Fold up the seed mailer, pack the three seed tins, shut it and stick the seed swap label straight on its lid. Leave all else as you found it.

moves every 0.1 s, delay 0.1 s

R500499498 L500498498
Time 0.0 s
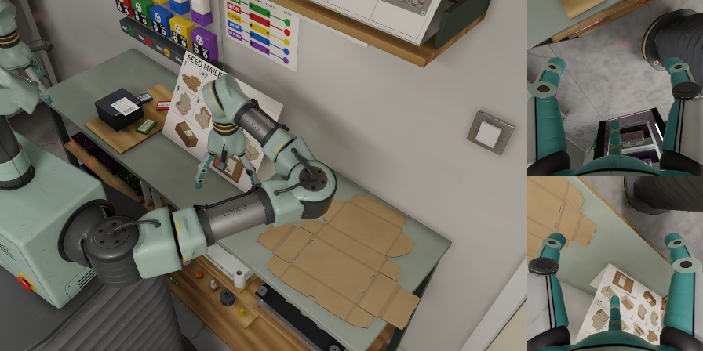C546 R475713457500600500417500556142t500418647i571541647m429541647e518670403 L330702529500600500583500444142t500582647i571459647m429459647e276640484

B499497499
B498490498
R501499498 B496479495
B494468492
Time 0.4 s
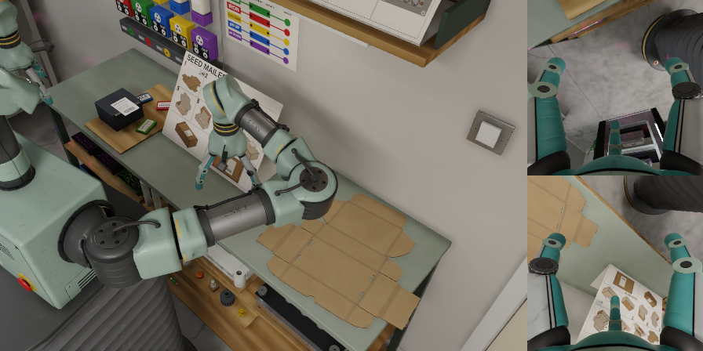C546 R476713456500600500417500556142t500418647i571541647m429541647e519670402 L332703528500600499582499443142t500582647i571459647m429459647e277640483

B492458490
B490449488
L501498497 B488441486
B487435484
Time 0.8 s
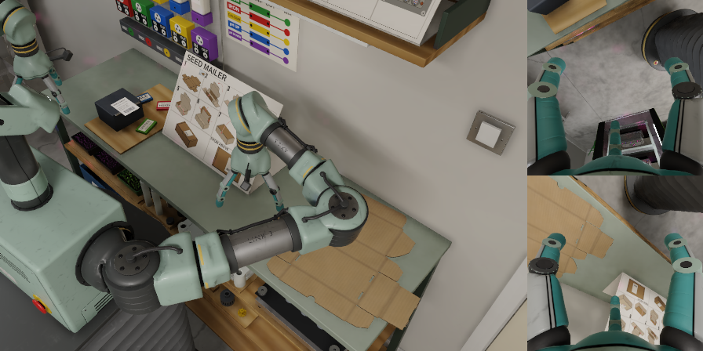C546 R492713439500600500419500559142t500418647i571541647m429541647e530670386 L349702516500600500581500441142t500582647i571459647m429459647e291639475

B486431484
B486429483
B485428482
B486429482
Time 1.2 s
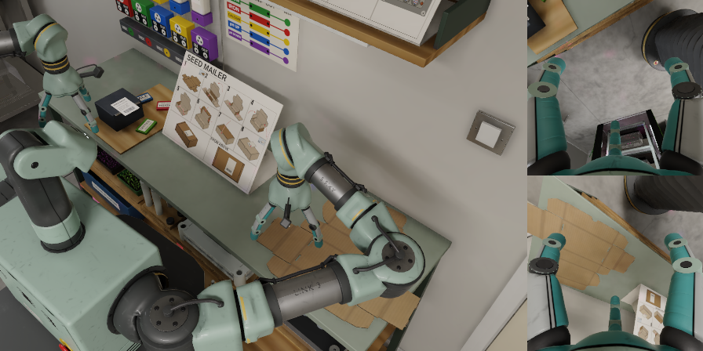C546 R516713411500600500422500563142t500418647i571541647m429541647e554670353 L378702495500600500578500437142t500582647i571459647m429459647e319640455

B486431483
B487435485
B488441486
B490449488
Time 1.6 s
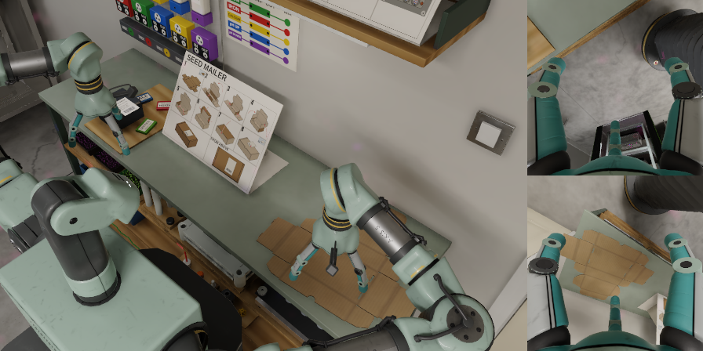C546 R535713385499600500425499566142t500418647i571541647m429541647e570670327 L401702475500600500575500434142t500582647i571459647m429459647e340640438

B492458490
B494468492
B496478494
hold
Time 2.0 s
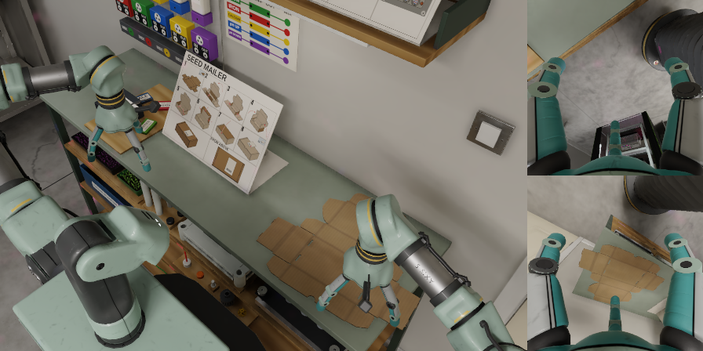C546 R545713372499600501427499568142t500418647i571541647m429541647e577670315 L412702465500600500573500432142t500582647i571459647m429459647e350640430

hold
hold
hold
hold
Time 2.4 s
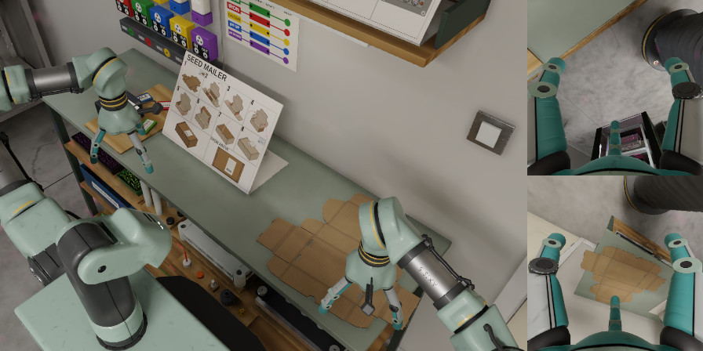C546 R545713372500600500427500568142t500418647i571541647m429541647e579670312 L413703465500600499573500432142t500582647i571459647m429459647e352640429

hold
hold
hold
hold
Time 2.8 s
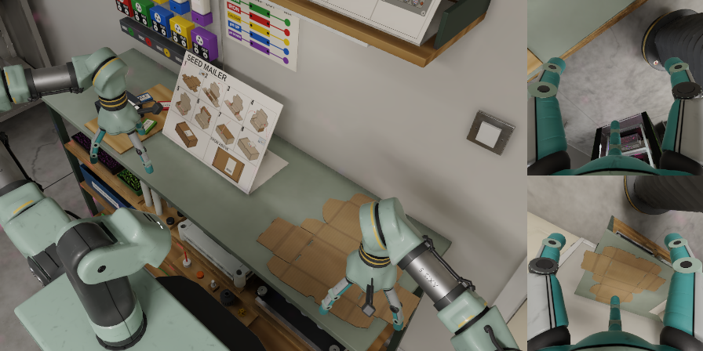C546 R545713371500600500427499568142t500418647i571541647m429541647e579670311 L413702464500600500573500432142t500582647i571459647m429459647e352640429

hold
hold
hold
hold
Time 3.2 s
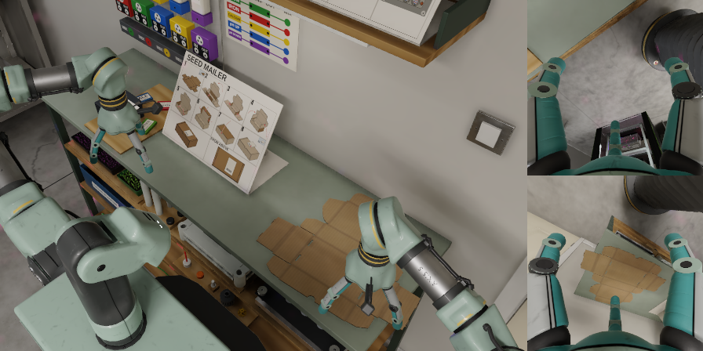C546 R545713371500600500427500568142t500418647i571541647m429541647e579670312 L413702465500600500573500432142t500582647i571459647m429459647e352640429

hold
R500503498e500504501 L500502498e502503502
R500511499e500512501 L499510499e502511502
R500521499e500521501 L499521499e502520502
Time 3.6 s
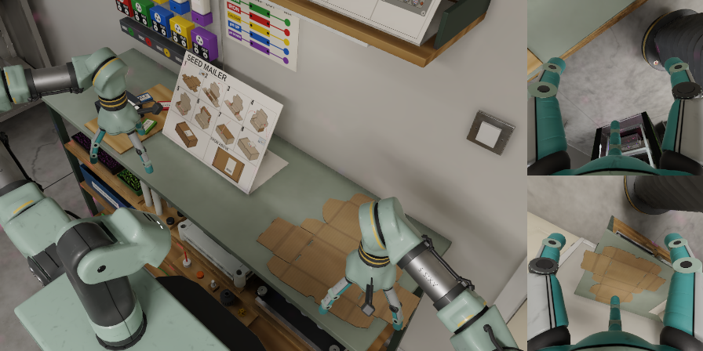C546 R545714371500600500427500568142t500418647i571541647m429541647e579671312 L413703465500600500573500432142t500582647i571459647m429459647e352641429

R500528499e500529501 L499528498e502527502
R500530499e500531501 L500530498e502529502
R500527498e500529501 L500526498e502528501
R500519498e500522501 L500519498e503522500
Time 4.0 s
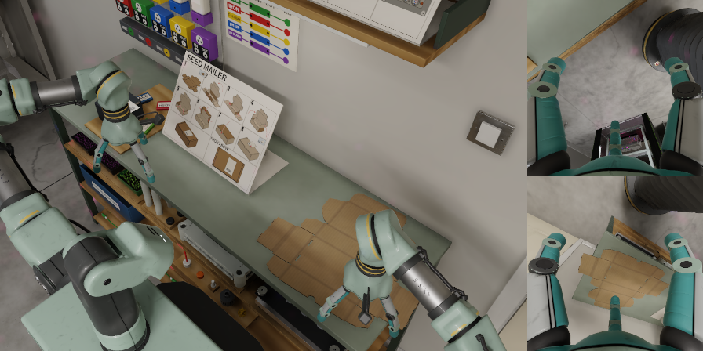C546 R545724371500600500427500568142t500418647i571541647m429541647e579680312 L413713465500600500573500432142t500582647i571459647m429459647e352650429

Le502513500
hold
hold
hold
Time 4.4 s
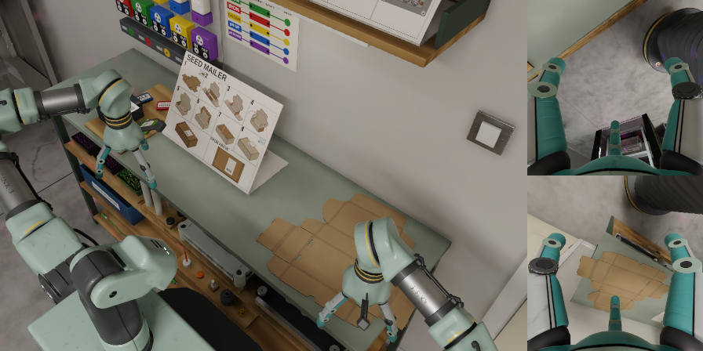C546 R545726371500600500427500568142t500418647i571541647m429541647e579683312 L413715465500600500573500432142t500582647i571459647m429459647e352653429

hold
hold
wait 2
L499500499500498499500
L499503500499497498500
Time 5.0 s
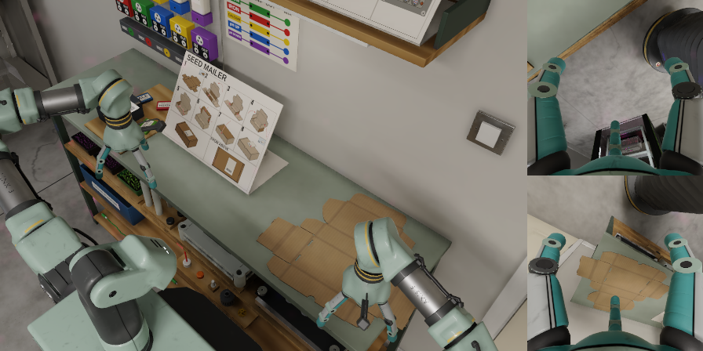C546 R545727371500600500427500568142t500418647i571541647m429541647e579683312 L413716465500600500573500432142t500582647i571459647m429459647e352653429

L498506502499494496500
L498509503498492495500
L499513504497490493500
L500517505496488492500
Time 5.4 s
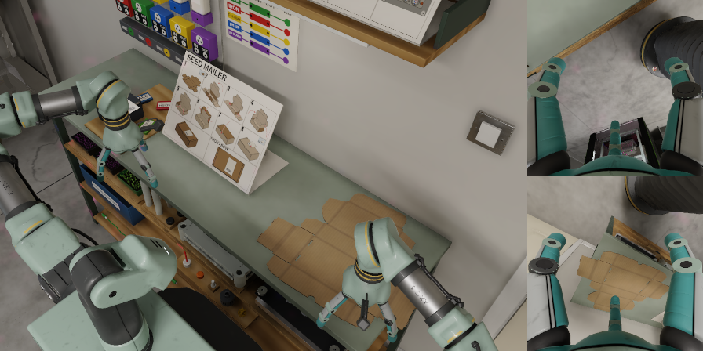C546 R545727371500600500427500568142t500418647i571541647m429541647e579683312 L413719466505600498578494438142t500582647i571459647m429459647e350658429

L503521505495487490500e492538507
L506524506494485489500e493545508
L511528506493485488500e496551510
L516532505491484488500e501554512
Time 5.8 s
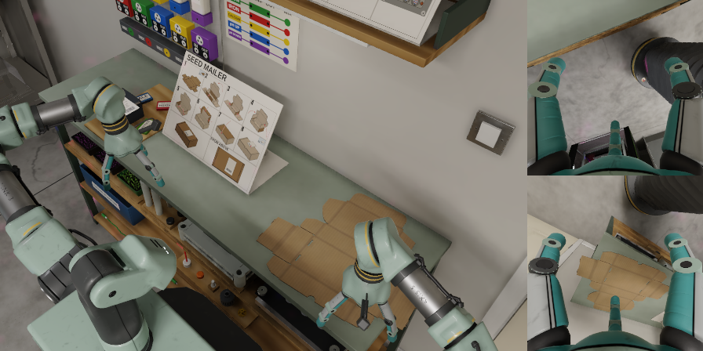C546 R545727371500600500427500568142t500418647i571541647m429541647e579683312 L415726468518598493585481451142t500582647i571459647m429459647e347671431

L523534504490484488500e505556514
L531536502489484488500e512561516
L541537501488485488500e519564517
L551537498486486489500e528567519
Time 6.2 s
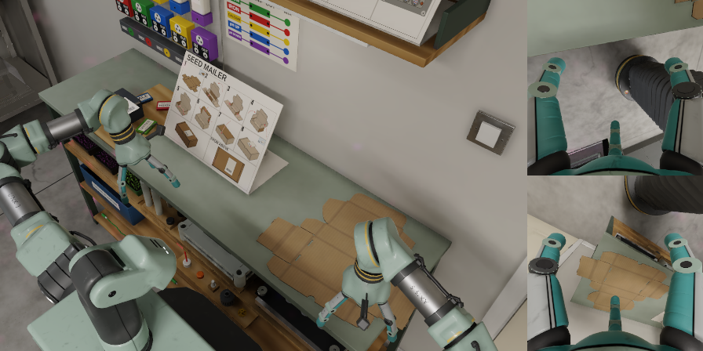C546 R545727371500600500427500568142t500418647i571541647m429541647e579683312 L422736470530594487589467468142t500582647i571459647m429459647e348684434

L562535495485488489500e539564522
L572531492485490490500e549559524
L582526488485492492500e558555524
L591520483485493494500e567548524
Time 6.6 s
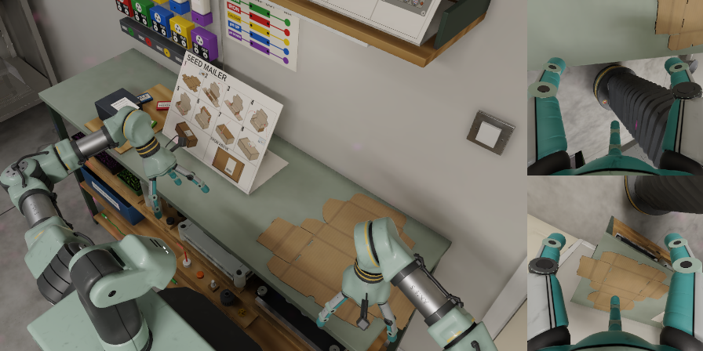C546 R545727371500600500427500568142t500418647i571541647m429541647e579683312 L442747469544587476587453486142t500582647i571459647m429459647e358704440

L598514477485494496500e577540524
L602507471485494500500e585529523
L603501465484491506500e591517521
L597496462483487513500e593503519
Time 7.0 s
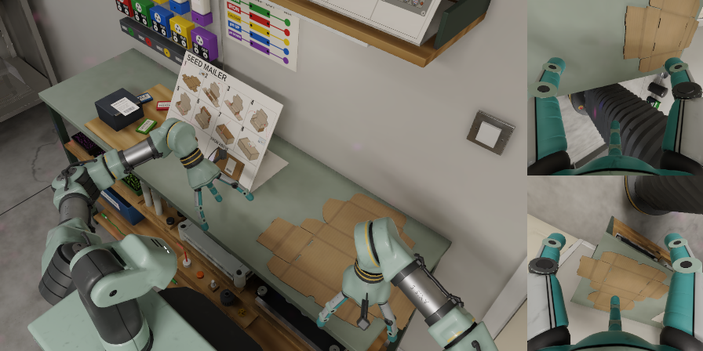C546 R545727371500600500427500568142t500418647i571541647m429541647e579683312 L477753460548580464586450503142t500582647i571459647m429459647e388719450

L585493463483483519500e588490515
L568492467485479524500e578481511
L551492474488476527500e567474508
L538493480491473529500e557471505
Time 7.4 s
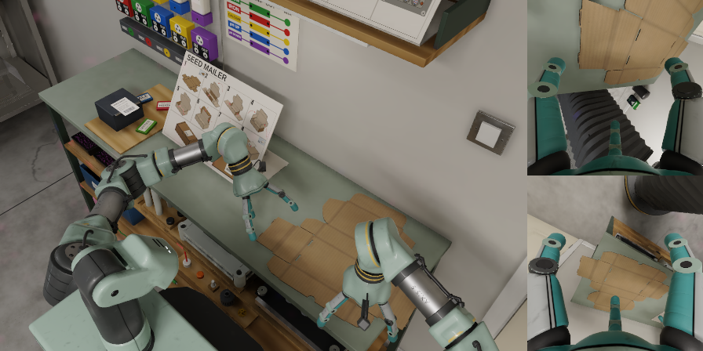C546 R545727371500600500427500568142t500418647i571541647m429541647e579683312 L502751449537583458592474529142t500582647i571459647m429459647e414715454

L529493486494471529500e550468503
L523492491497470528500e544466501
L518491494499469527500e540467499
L514490498501469525500e536466498
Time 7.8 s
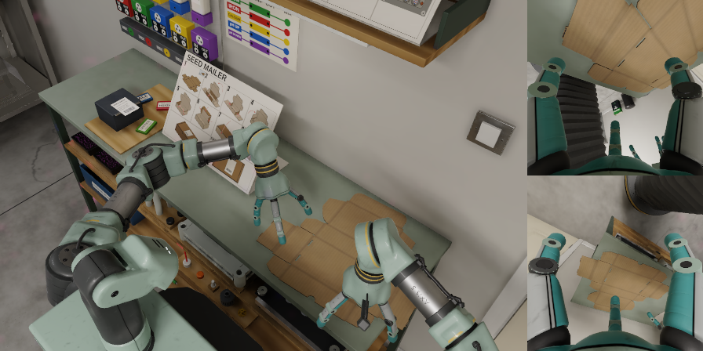C546 R545727371500600500427500568142t500418647i571541647m429541647e579683312 L509750446524589461584501554142t500582647i571459647m429459647e425707455

L511490500503469523500e533467497
L509489503505470521500e529470495
L507488505506471519500e527472494
Re499499501 L506487506507473516500e525472493
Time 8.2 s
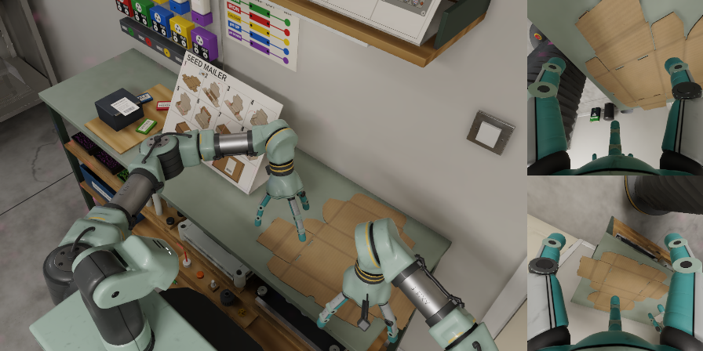C546 R545727371500600500427500568142t500418647i571541647m429541647e579683312 L513747447512595470558518579142t500582647i571459647m429459647e435697454

L504487507507475514500e523473494
L503488506507477512500e519475493
L502488506507480510500
L501489506506483508500
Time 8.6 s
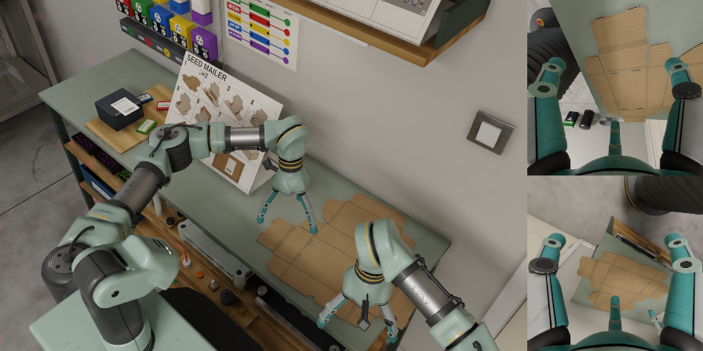C546 R545727371500600500427500568142t500418647i571541647m429541647e579683312 L515743449503598479531519593142t500582647i571459647m429459647e442688453

L501491505505486506500
L501492504504489505500
L500494502503492503500e508490496
L499496501502496502500e507494497
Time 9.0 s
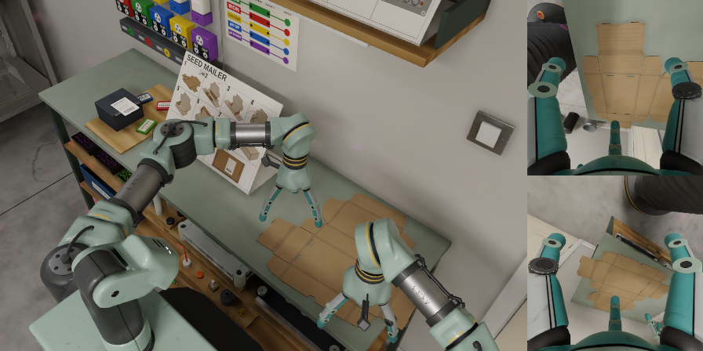C546 R545727371500600500427499568142t500418647i571541647m429541647e579683311 L515741451499599485515515598142t500582647i571459647m429459647e445684451

Le505496498
hold
hold
hold
hold
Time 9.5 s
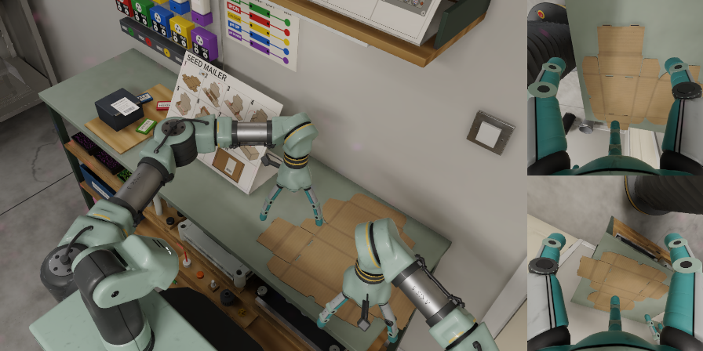C546 R545727371500600500427499568142t500418647i571541647m429541647e579683311 L515740452498599486512514598142t500582647i571459647m429459647e446682451

hold
hold
L498497498
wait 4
R507501509499493502500
R515502520498486504500
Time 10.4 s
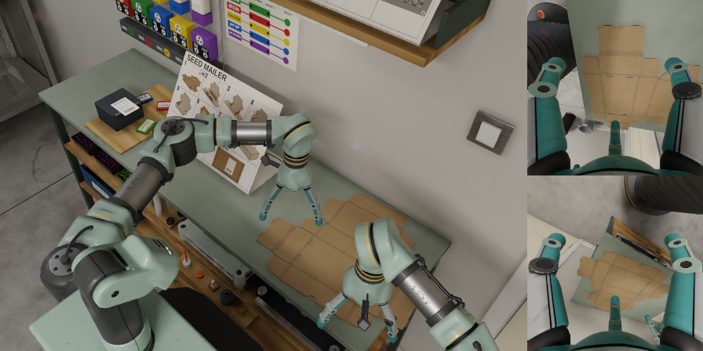C546 R545727371500600500427499568142t500418647i571541647m429541647e579683312 L515740451498599486512514598142t500582647i571459647m429459647e445681451

R522504529498480505500
R524504531498478506500
R525504532499478506500
R525504531499477506500
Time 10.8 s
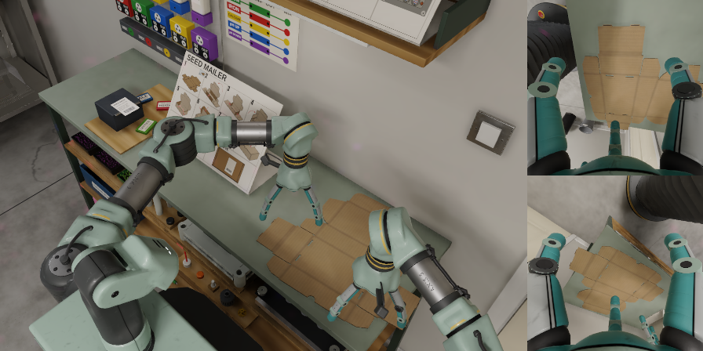C546 R552728380494600497415496552142t500418647i571541647m429541647e577681317 L515740452498599486512514598142t500582647i571459647m429459647e445681451

R525504531500477505500
R525504531501477505500
R525504531502477504500
R525504531502477504500
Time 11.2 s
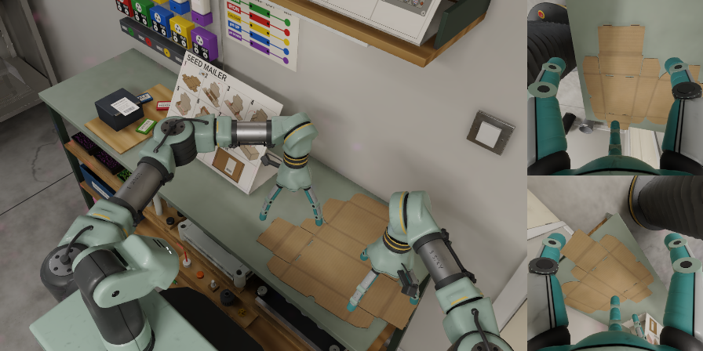C546 R560730390488599494405491529142t500418647i571541647m429541647e575679325 L515740451498599486512514598142t500582647i571459647m429459647e445681451

R525504531502477503500
R524504531503477503500
R523508530503477503500
R521513527504477502500
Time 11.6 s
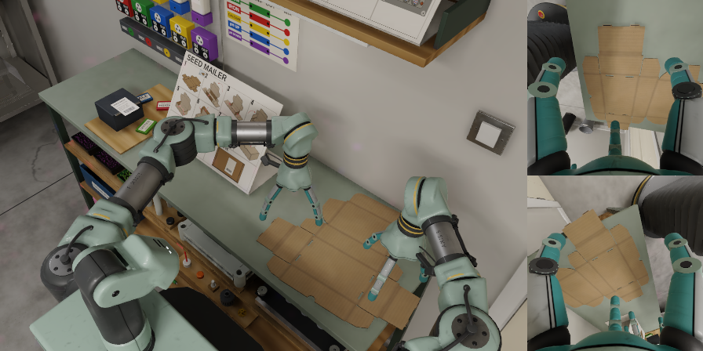C546 R568732400486599493401486504142t500418647i571541647m429541647e570677335 L515740451498599486512514598142t500582647i571459647m429459647e445681451

R516522521504477501500
R511530514505477500500
R505536506505477500500
R501536502504478500500
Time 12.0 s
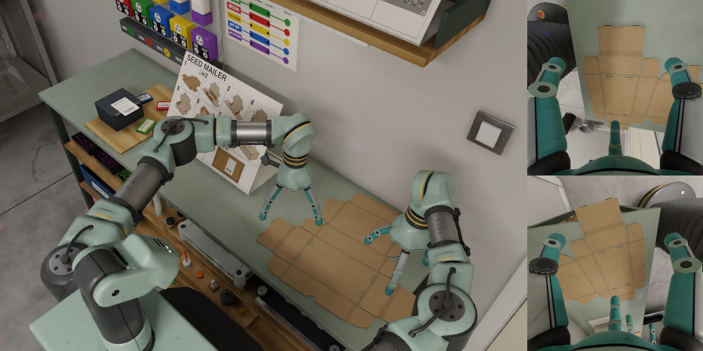C546 R573739407486599493404484478142t500418647i571541647m429541647e566681342 L515740452498599486512514598142t500582647i571459647m429459647e445681451

R500526499503484499500
R499514498502491499500
R499504499
hold
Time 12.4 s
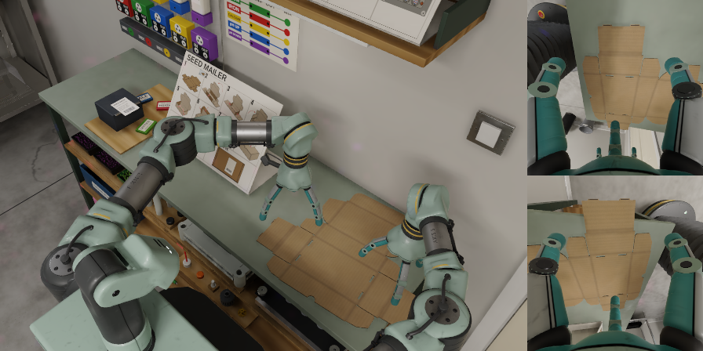C546 R574747408487599494409486462142t500418647i571541647m429541647e567685342 L515740451498599486512514598142t500582647i571459647m429459647e445681451

hold
L499499499
hold
hold
R498498497
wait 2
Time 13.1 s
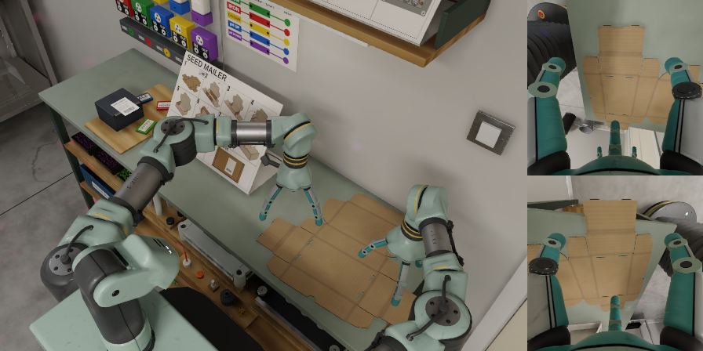C546 R574748408487599494409486461142t500418647i571541647m429541647e567685341 L515740452498599486512514598142t500582647i571459647m429459647e445681451

hold
hold
R498511499 L500517498
R497525500 L501535497
R496537500 L502552496
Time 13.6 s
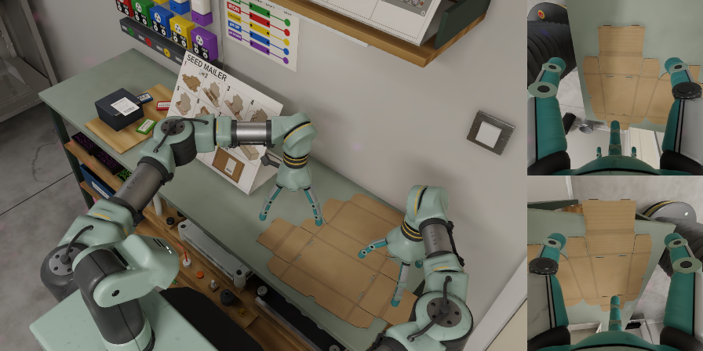C546 R574749407487599494409486461142t500418647i571541647m429541647e567687341 L515742451498599486512514598142t500582647i571459647m429459647e445684451

R497541501 L502556497500499500500
R497542501 L502557497
R496540500 L502554497
R497531499 L501542496
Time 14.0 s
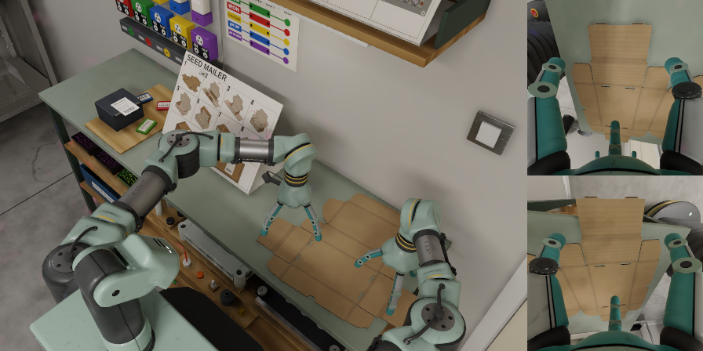C546 R573761408487599494409486461142t500418647i571541647m429541647e566693342 L516758451498599486512514598142t500582647i571459647m429459647e447692451

R497520499 L500527497
R498512498 L499514497
R496508497 L497509497
R491505490500501500500 L494505493500502500500
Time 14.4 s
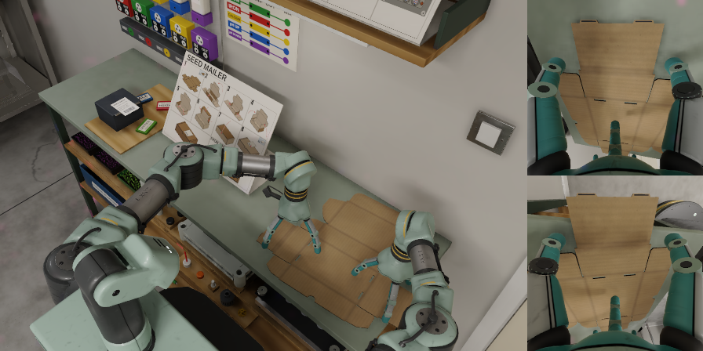C546 R572769408487599494409486461142t500418647i571541647m429541647e565699343 L516770450498599486511514598142t500582647i571459647m429459647e448700449

R484502482500503500500 L489502489500503500500
R480500476500504500500e513510476 L485501485500504500500
R477500474500505500500e513510474 L484500483500505500500
R477500474500505501500 L483500483499505500500t500497501
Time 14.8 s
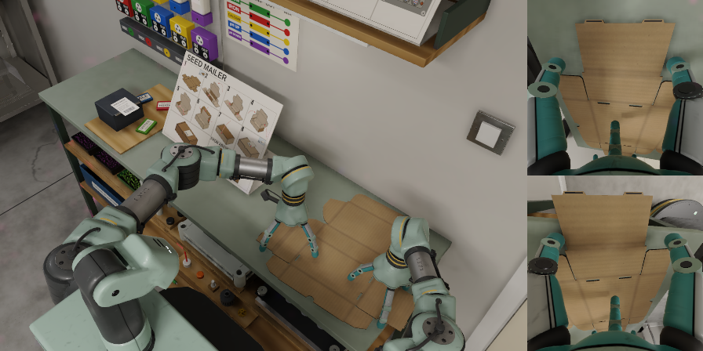C546 R569771404488599495408486463142t500417646i571541647m429541647e568700338 L514771448498599487514513598142t500584646i571459647m429459647e445700450

R476500474500506501500t500502501 L484500483499505501500
R477499474500505501500 L483499484499505501500t500497501
R477499475499505501500 L485500484499505501500t500496501
R483499481 L488499488t500496502
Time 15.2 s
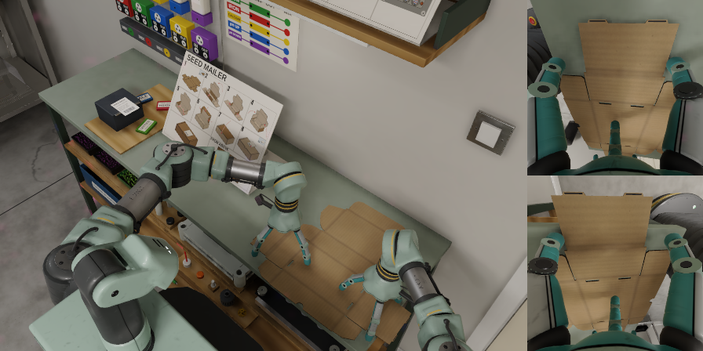C546 R561771395487599496406487469142t500417646i571541647m429541647e573703327 L509771442497599487520513597142t500583646i571459647m429459647e440700452

R490499489499502501500t500502501 L493500493
Rt500503501
Lt500497501
R499500499
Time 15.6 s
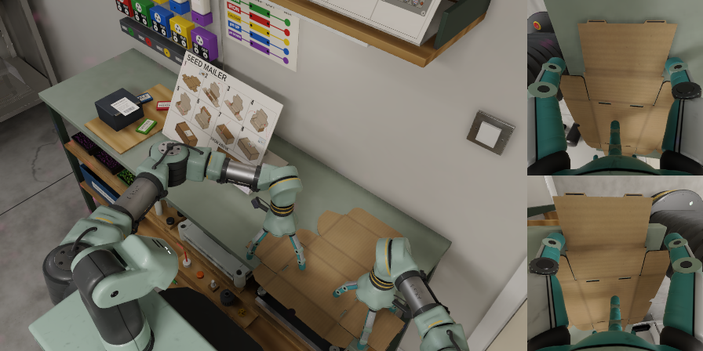C546 R558771392487599496405486471142t500418646i571541647m429541647e574703325 L507771440497599487523513597142t500582647i571459647m429459647e439700453

hold
R498493498 L500490499500499500500t500496501
R496480496 L502472498500496500500
R492468492503500502500 L513462497502492500500
R486463487508499503500t500500499 L529465494504486499500t500502500
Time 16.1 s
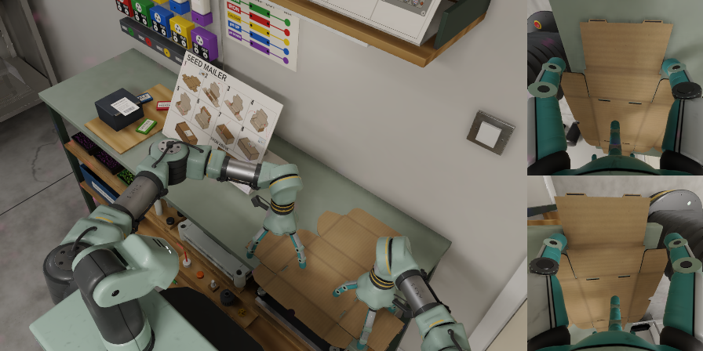C546 R557767391486599496405486471142t500420647i571541647m429541647e574701324 L508765440497599488519513597142t500579647i571459647m429459647e439697453

R479470481514497506500t500499500 L545479491505482499500t500503499
R472482476518496507500t500498500 L555491489506480499500
R468492473520495509500t500499500 L559497489506479499500
R465498472521495509500 L560499489507479499500
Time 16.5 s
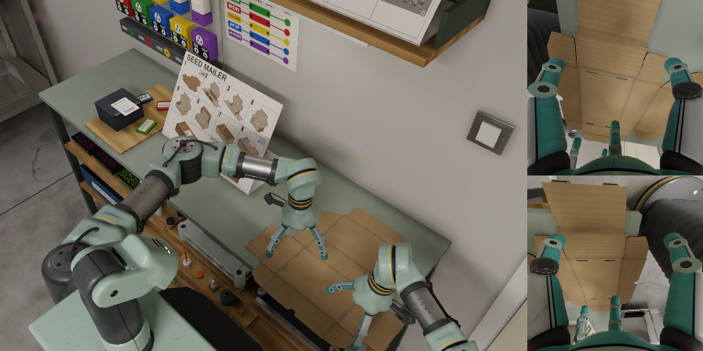C546 R549759385480597512407485465142t500418647i571541647m429541647e578703310 L523760437500600493499507600142t500582647i571459647m429459647e453695447

R464500472522495509500 L559500490507479498500
R463501472522496509500 L559500490507480498500
R463501472522496509500 L552509491506483498500
R462502472522495510500 L540524492504488499500
